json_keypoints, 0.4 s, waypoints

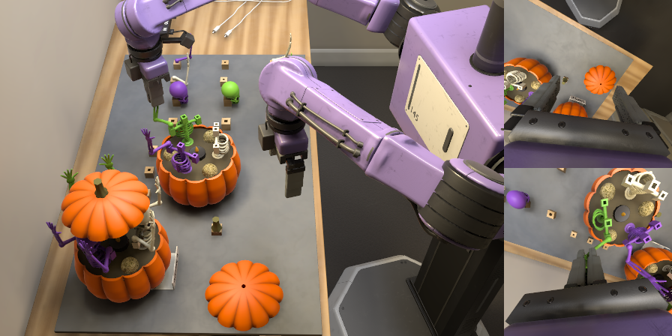R 626 -294 242, 0 0 -100, -30 96 0, 7. L 424 16 292, 0 0 -100, 0 100 0, 94. Base. Camera 638 666 1100, -15 -63 -76, -97 25 -2
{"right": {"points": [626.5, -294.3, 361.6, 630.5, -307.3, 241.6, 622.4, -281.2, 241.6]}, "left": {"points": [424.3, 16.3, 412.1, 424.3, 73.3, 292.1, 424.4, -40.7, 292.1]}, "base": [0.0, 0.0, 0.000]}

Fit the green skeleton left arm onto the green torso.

{"right": {"points": [626.8, -294.4, 354.5, 630.7, -306.9, 234.5, 622.9, -281.8, 234.5]}, "left": {"points": [424.2, 16.4, 412.1, 424.2, 73.4, 292.1, 424.3, -40.6, 292.1]}}
